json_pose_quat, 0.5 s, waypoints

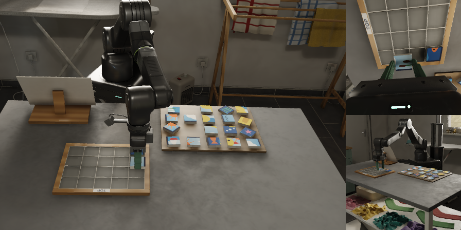R 664 366 61, 0 0 -100, -93 -38 0, 47. Base. Camera 1543 731 862, -80 -24 -55, -32 94 6
{"arm": {"position": [0.664, 0.366, 0.061], "rotation": [0.001, -0.830, 0.558, 0.001], "gripper": 0.047}, "base": [0.000, 0.000, 0.000]}

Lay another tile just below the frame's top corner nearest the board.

{"arm": {"position": [0.670, 0.364, 0.058], "rotation": [-0.003, -0.828, 0.561, 0.002], "gripper": 0.043}, "base": [0.000, 0.001, 0.000]}
